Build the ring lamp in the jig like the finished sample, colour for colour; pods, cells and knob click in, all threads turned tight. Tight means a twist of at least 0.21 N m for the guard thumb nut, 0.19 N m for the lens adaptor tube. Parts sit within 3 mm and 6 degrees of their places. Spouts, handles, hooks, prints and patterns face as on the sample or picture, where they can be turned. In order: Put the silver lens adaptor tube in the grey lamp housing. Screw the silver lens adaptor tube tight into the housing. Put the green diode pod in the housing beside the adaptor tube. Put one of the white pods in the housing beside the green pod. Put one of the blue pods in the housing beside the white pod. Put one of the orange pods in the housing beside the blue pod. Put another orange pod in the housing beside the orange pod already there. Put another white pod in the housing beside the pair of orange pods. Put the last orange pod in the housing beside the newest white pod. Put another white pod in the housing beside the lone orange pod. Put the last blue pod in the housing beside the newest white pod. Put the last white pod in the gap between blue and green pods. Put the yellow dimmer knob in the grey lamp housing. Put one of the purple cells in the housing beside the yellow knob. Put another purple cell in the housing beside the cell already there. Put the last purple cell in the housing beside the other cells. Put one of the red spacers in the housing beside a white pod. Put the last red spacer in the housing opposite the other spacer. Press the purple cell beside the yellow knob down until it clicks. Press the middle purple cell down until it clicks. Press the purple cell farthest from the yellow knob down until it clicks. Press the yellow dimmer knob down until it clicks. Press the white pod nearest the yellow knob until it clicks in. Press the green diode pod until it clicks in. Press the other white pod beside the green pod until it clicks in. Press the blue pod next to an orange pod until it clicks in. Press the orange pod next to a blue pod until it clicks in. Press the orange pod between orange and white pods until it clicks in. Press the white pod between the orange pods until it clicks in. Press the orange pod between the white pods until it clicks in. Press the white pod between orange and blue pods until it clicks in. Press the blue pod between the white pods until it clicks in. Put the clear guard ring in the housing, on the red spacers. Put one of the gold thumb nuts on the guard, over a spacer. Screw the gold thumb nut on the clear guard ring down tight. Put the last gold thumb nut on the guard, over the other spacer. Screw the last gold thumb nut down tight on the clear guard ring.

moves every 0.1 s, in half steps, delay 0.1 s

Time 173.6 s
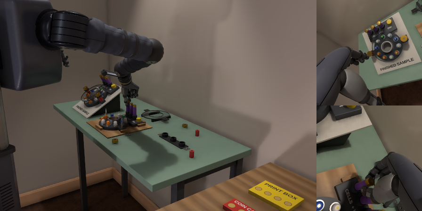C517 R457612624500600500528500596005t515533624i516560625m507545562r490543556l478542551e489535535 L366565634500600500434501425096t515512623i521394624m504394625r487393622l472396602e272524593

hold
hold
R501502499t500507498i501493498
Rt499500500i500499500
R500502500t500498500i500501500
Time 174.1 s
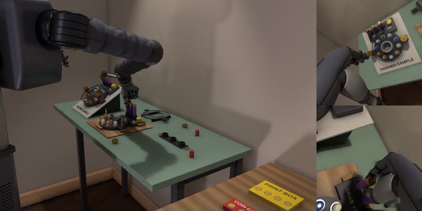C517 R457612624500600500528500596006t515532624i515561626m507545562r490543556l478542551e489535535 L366565634500600500434501425096t515512623i521394624m504394625r487393622l472396602e272524593

Rt500497500i500503500
Rt501497500i500504500
Rt500495500i499506500m500500502r500499502l500499501
Ri500505500m500497504r500496504l501498505
Ri500503500m500499508r500499505l500499503
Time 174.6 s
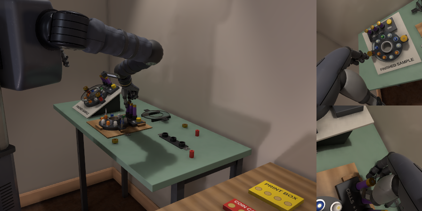C517 R457613624500600500528500596014t515527624i515567626m507544564r490542558l478541553e489535535 L366565634500600500434500425096t515512623i521394624m504394625r487393622l472396602e272524593

Rm499498508r500499503l501498504
Rm499500506r500501504l501498503
R500486500m500500502
R500464500m500501502r500501503l500500502
R510446493r500500502
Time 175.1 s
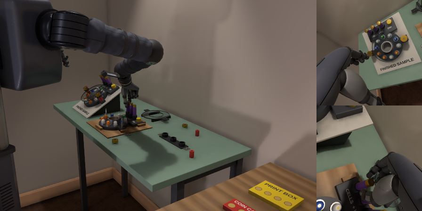C517 R457609624500600500528500596015t515526624i515569626m506543572r490541563l479538558e489533535 L366565634500600500434500425096t515512623i521394624m504394625r487393622l472396602e272524593

R530440481l500500501e531458480
R552454467m500500501r500499501l500500502
R570478454r500499501
R579498449
R583504447r500500501e542490435
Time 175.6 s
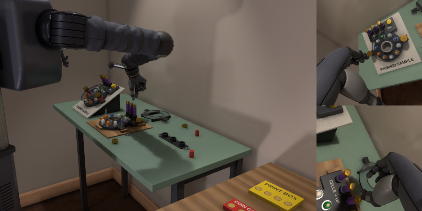C517 R471600614500600500528500596015t515526624i515569626m506543574r490540565l478539560e500527523 L366565634500600500434500425096t515512623i521394624m504394625r487393622l472396602e272524593

R580508447r500500501e536488438
R580510447e533488435
R580514447
R582514448
R580516447
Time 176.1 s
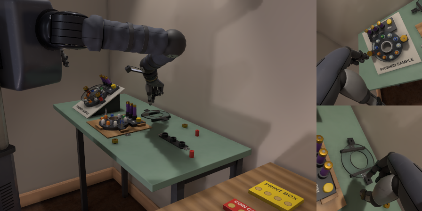C517 R493603600500600500528500596015t515526624i515569626m506543574r490540566l478539560e509524505 L366565634500600500434500425096t515512623i521394624m504394625r487393622l472396602e272524592

R580516447
R580516447e514488449
R580516447
R582516448
R579520449
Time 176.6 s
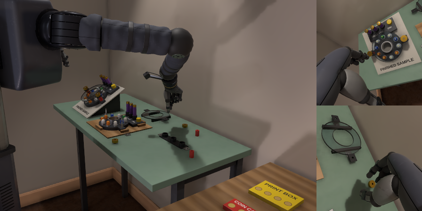C517 R514608586500600500528500596015t515526624i515569626m506543574r490540566l478539560e512523491 L366565634500600500434501425096t515512623i521394624m504394625r487393622l472396602e272523592

R579522449
R579522449
R579524449
R579526449
R569528456
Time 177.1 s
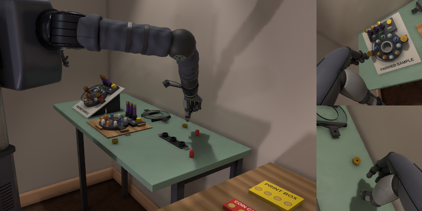C517 R535614571500600500528500596015t515526624i515569626m506543574r490540566l478539560e512524482 L366565634500600500434501425096t515512623i521394624m504394625r487393622l472396602e272523592

R551526469
R530520481e499510501
R513510493e499500501
hold
hold
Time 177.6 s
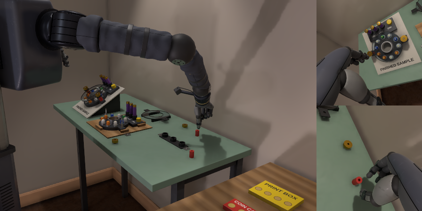C517 R543618567500600500528500596015t515526624i515569626m506543574r490540566l478539560e512526482 L366565634500600500434500425096t515512623i521394624m504394625r487393622l472396602e272523592

hold
hold
hold
R499500501
hold
hold
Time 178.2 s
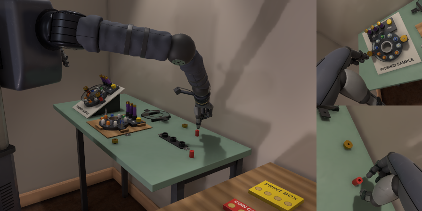C517 R542618567500600500528500596015t515526624i515569626m506543574r490540566l478539560e512526482 L366565634500600500434500425096t515512623i521394624m504394625r487393622l472396602e272523593

hold
R497512506
R494524514
R493528516
R496526513
R497528509
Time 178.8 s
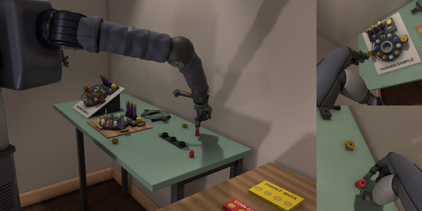C517 R541623569500600500528500596015t515526624i515569626m506543574r490540566l478539560e511530486 L366565634500600500434500425096t515512623i521394624m504394625r487393622l472396602e272523593

R499528501
R500518500
hold
hold
hold
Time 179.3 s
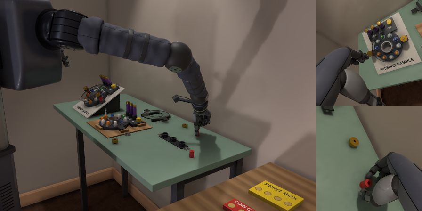C517 R541627570500600500528500596015t515526624i515569626m506543574r490540566l478539560e510533487 L366565634500600500434501425096t515512623i521394624m504394625r487393622l472396602e272523593

hold
hold
R501498499
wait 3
Rt500505500i500494500
hold
Ri500494500
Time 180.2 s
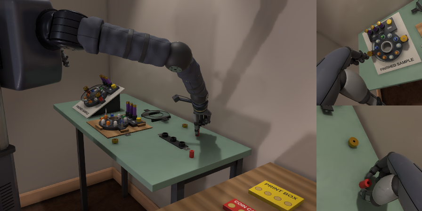C517 R541627570500600500528500596010t515529624i515565626m506543574r490540566l478539560e510533487 L366565634500600500434500425096t515512623i521394624m504394625r487393622l472396602e272523593

Rt500504500i500494500
Rt500504500i501494500
Rt500504500i501493500
Rt500503499i501495498l501500499
Rt500509497i501490496m500500498r500500498l501501498
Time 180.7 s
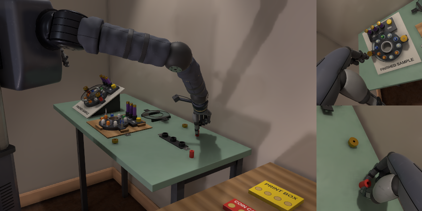C517 R541627570500600500528500596005t515531625i516559626m506543574r490540566l478539560e510533487 L366565634500600500434501425096t515512623i521394624m504394625r487393622l472396602e272523593

Rt501515495i502486494m500500497r500500497l501500497
Ri502487495m500500497l501500497
R494488500t501515495i502486495m500500497r500500497l501500497
R484468502m500500497r500500497
R466450503m500500497r500500497l500500498
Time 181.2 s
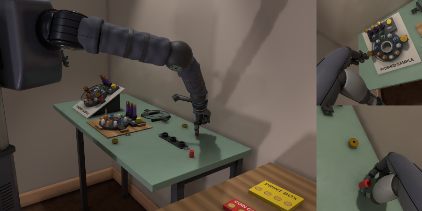C517 R540624570500600500528500596004t515532624i516559625m506544570r490540562l480539556e511530486 L366565634500600500434500425096t515512623i521394624m504394625r487393622l472396602e272523593

R441446506t501514496m500500497r500500497l500500498
R421452506
R410460509499500501500m500500497r500501497l500501498
R408468508
R407474509m500500497l500501498e500500492
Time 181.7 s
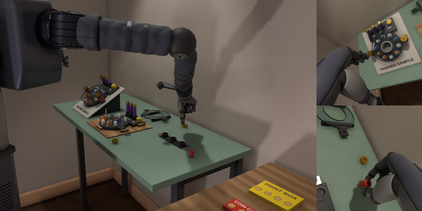C517 R520612572500600500528500596004t515532624i516559625m507544566r491541558l479540553e513522481 L366565634500600500434500425096t515512623i521394624m504394625r487393622l472396602e272523593

R407478509r499501498e500502500
R405480511e500504506
R404484509m500501499r499501499l500501499
R402486511
R404488509
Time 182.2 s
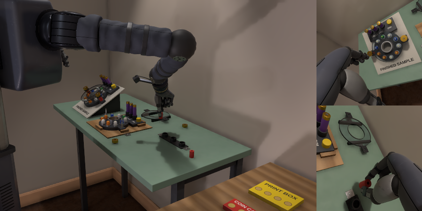C517 R494607575500600500528500596004t515532624i516559625m507545563r490542556l478541551e512524483 L366565634500600500434500425096t515512623i521394624m504394625r487393622l472396602e272524593

R404490509
R404494509e493516544
R402494511e489518554
R402498511e486524557
R404502509e481528562
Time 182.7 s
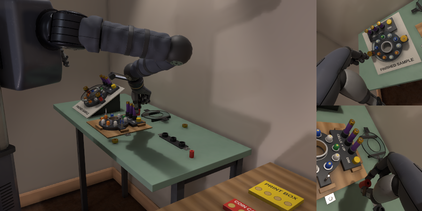C517 R468605578500600500528500596005t515532624i516559625m507545563r490542556l478541551e510530495 L366565634500600500434500425096t515512623i521394624m504394625r487393622l472396602e272524593

R417508508e479526558
R438514506
R463514503
R484506502
hold
